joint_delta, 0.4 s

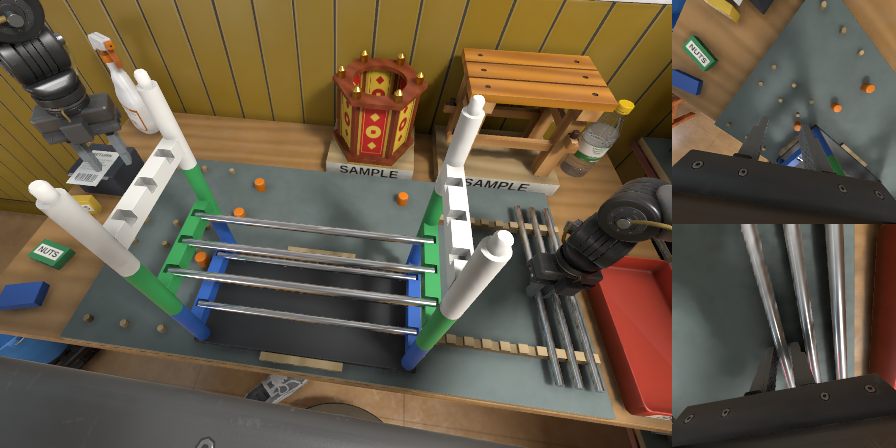R joints 84 47 -121 93 -55 -6 -45, 483 -388 46, 0 0 -100, 2 -100 0, 20. L joints 122 54 -136 89 -71 18 -30, 514 507 281, 0 0 -100, 49 -87 0, 43. Torso joints 851. Base. Head 9 54. Camera 122 11 717, 58 9 -81, 15 -99 0

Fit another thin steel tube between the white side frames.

R500499500499500501500480
